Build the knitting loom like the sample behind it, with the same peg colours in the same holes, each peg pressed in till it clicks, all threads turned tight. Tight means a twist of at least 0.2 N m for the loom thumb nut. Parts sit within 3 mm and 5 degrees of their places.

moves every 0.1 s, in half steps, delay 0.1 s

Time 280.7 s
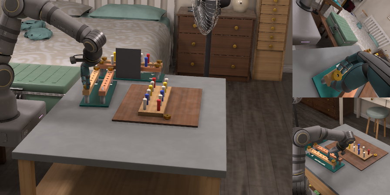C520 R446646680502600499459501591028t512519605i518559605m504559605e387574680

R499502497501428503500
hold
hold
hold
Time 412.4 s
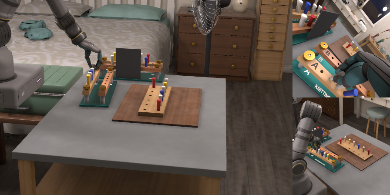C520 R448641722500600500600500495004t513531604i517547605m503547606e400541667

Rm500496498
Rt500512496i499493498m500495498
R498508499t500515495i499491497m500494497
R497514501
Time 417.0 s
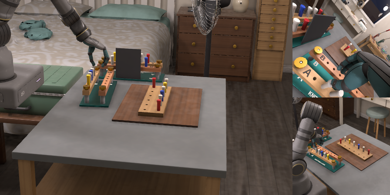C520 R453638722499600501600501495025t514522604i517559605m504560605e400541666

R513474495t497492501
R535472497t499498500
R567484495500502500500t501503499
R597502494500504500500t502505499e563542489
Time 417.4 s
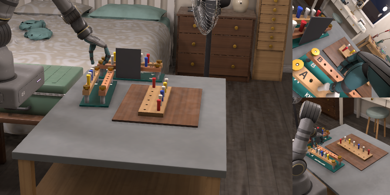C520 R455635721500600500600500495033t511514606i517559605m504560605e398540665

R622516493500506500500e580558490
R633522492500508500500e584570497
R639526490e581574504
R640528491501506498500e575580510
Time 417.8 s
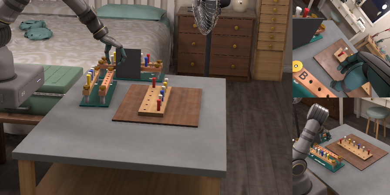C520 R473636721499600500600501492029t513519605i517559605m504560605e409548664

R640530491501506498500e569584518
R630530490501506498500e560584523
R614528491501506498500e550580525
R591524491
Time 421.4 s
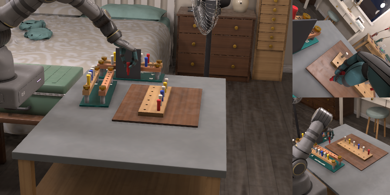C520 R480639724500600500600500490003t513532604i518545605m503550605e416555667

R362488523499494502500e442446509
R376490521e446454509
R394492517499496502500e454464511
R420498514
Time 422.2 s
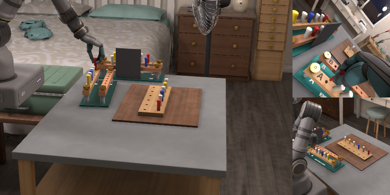C520 R449637730500600500600500494003t513532604i518545605m504550605e402543670

R498502499
hold
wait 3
R502500501
R502504501
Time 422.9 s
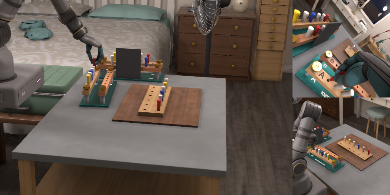C520 R448638731499600500600501494003t513532604i518545605m504550605e402543670

R502506501
R500510500
R500510500
R501510498
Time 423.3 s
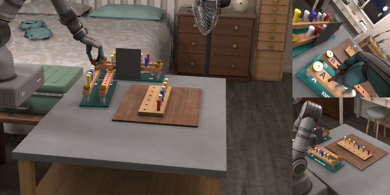C520 R448639731499600500600501494003t513532604i518545605m504550605e403543671

R501510498
R501510498
R501512498t501510497i500494498m500495498
R501510498
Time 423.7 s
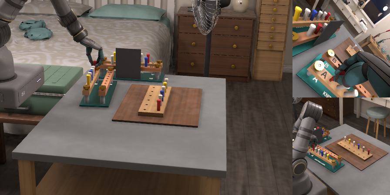C520 R448641731499600500600501494003t513532604i518545605m504550605e404544671

hold
hold
hold
R499508497t501514495i499492497m501493497
R496514498t502515494
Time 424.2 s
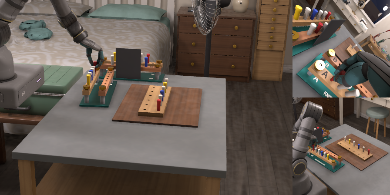C520 R448642731499600500600501494002t513533604i518544605m503550605e405545671

R496518498500498500500i498492496
R496522498
R499522497
R499524497
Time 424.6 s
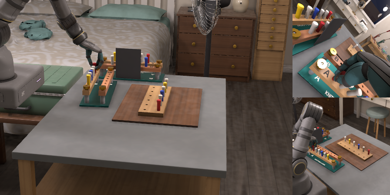C520 R448643731500600500600500495001t513533604i517543604m504549604e406546672

Ri500495498m500493497
Rt499512496i500493498
hold
hold
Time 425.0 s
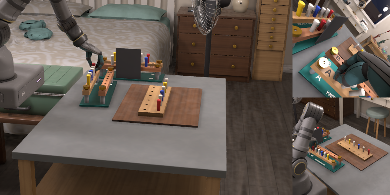C520 R448645731500600500600500495000t515534604i517542604m503549603e407547673

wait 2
Rt499507497i500496498m500497499
R497504496t500500499i500500499m500499500
R497502496t500499500i500501500m500501500
R499500497t500498500i500502500m500501500
R499496497t500498500i500502500m500502500
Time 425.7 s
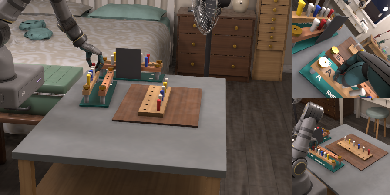C520 R448646731500600500600500495002t515533604i517543605m503550604e407547673

Rt500497500i500503500m500502500
R501494498t499490500i500514500m500510500
R501494498t499488500i500519500m501515501
R501494498t499490500i500517500m501512501
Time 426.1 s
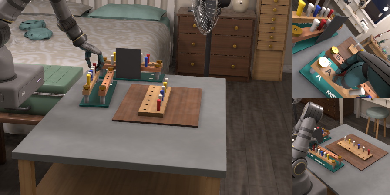C520 R448645731499600500600501495014t514527604i517551605m503556604e407546672

R501492498i501506500m501504501
R501486498i501499501m500498501
R501474498m500495501
R499456497t499499500
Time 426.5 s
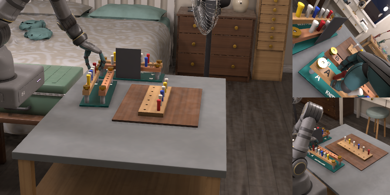C520 R448644731500600500600500495030t513519604i518561605m504563605e406546672

R501442498m500497500e464476482
R512446495e471480481
R524462492e487492485
R532484489
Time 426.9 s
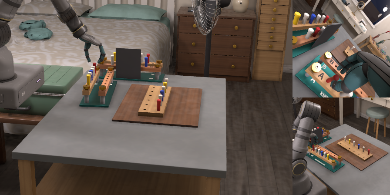C520 R449635731500600500600500495028t513519604i518560606m504560605e401542670

R535500488
R527510491
R514514494
R504512497
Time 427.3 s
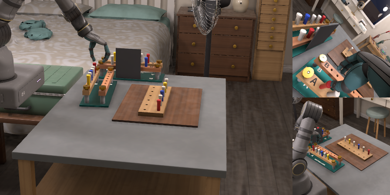C520 R454635729499600500600501495028t513519604i518560606m504560605e402543669

R497510496
R496510498
R496516498
R499522497t500500501
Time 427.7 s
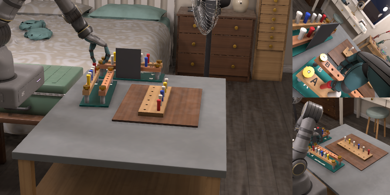C520 R453636729499600500600501495028t513519604i518560606m504560605e403543669

R499528497
R501526498
Rt500499501
Rt500498501
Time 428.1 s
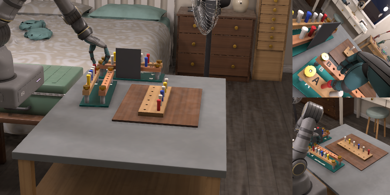C520 R453638729499600500600501495026t513521604i518560606m504560605e404544669

Rt500497501
hold
hold
R500504496t500497502
R501490494t500496502
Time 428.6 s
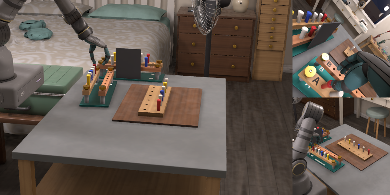C520 R453638729499600500600501495027t513520604i518560606m504560605e404544669

R507478490499502497500
R514470485
R533474465501504498500t500500499
R554488444501506498500t500502499e500500473
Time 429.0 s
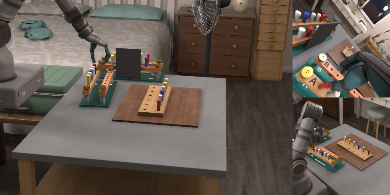C520 R454635728499600500600501494030t513517606i518560606m504560605e402543668

R575502423500510500500
R588510412500512500500
R595512406500512500500
R597514403501512498500
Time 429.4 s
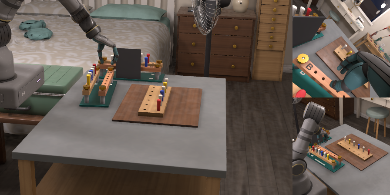C520 R465634718499600500599501490028t513519605i518560606m504560605e402543664

R597516403501512498500
R597516403501514498500e534536463
R597516403500514500500
R597516403500514500500
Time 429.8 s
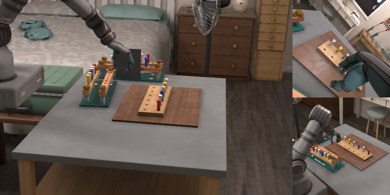C520 R480637702500600500599501483028t513519605i518560606m504560605e407547658

R597518403500512500500
R597518403499512497500
R596518405499512497500
R592518407499512497500e539560475
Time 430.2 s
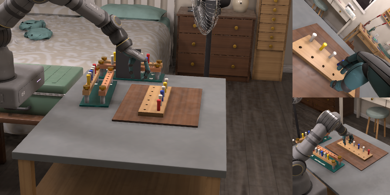C520 R496640687499600501597501476028t513519605i518560606m504560605e413555652

R583518418500512500500
R567518431500510500500
R550516449
R536512464501504498500
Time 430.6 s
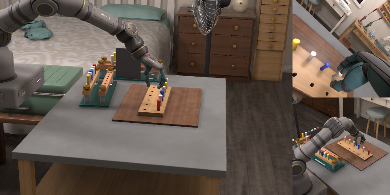C520 R510643672499600500595501469028t513519605i518560606m504560605e419565649

R522510477499504497500
R513508486
hold
hold
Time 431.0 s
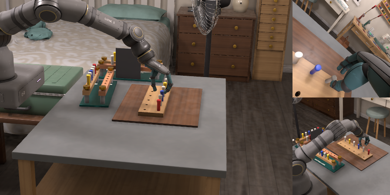C520 R515645668500600500594500467028t513519605i518560606m504560605e421569648

hold
hold
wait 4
R496510498t500506500i500494500m500495500
R495522497
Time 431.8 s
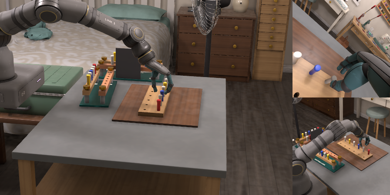C520 R516645667500600500594500467028t513519605i518559606m504559605e421569648

R495534497t500506500i500494500m500495500
R496538498t500505500i500494500m500494500
R499534497t500505500i500494500m500495500
R500524500t500505500i500494500m500494500
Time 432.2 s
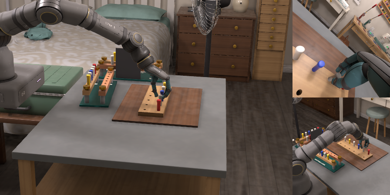C520 R515651667500600500594500467014t513526605i518552606m504553606e422570649

R501514498t500506500i500493500m500494500
Rt500506500i500493500m500494500
Rt500502499i500497499m500499499
Rt500506497i499496497m500499498
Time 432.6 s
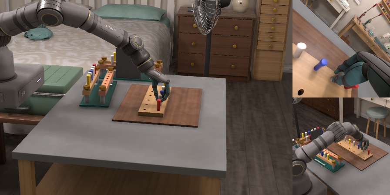C520 R515653667500600500594500467005t513529606i518546607m504548606e423572649

R498502499t500511496i499495497m500498498
Rt501512495i499494497m500497498
Rt500507498i499496499m500497499
R500496500
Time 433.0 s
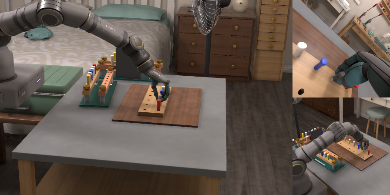C520 R515653667500600500594500467003t513531604i518546605m503549605e423572649

R500482500
R497466501i500495498
R480458508e482470491
R458460517500502500500
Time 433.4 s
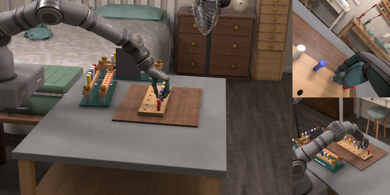C520 R515650667500600500594500467004t513531604i518546605m503548605e422571649

R430464530500504500500
R406468541500506500500
R389470548502506501500
R381472553502508501500t500509497m500496498e439422519
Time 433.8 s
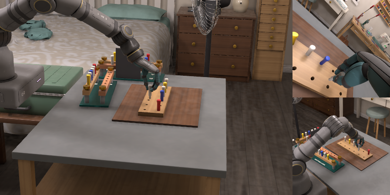C520 R504644673501600500594499465004t513531604i518545605m503548605e417561649

R378474554501508503500t500510497i499495498e438428523
R377474555499508502500e437434529
R378476554499508502500
R381478553m501495498
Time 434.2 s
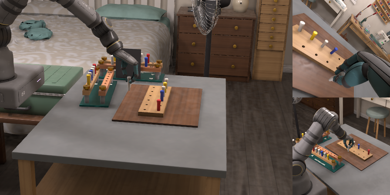C520 R484640682501600500592499461003t513531604i517545605m503548605e407549653

R395482546499506502500
R412486539499506502500
R434492530
R452496521
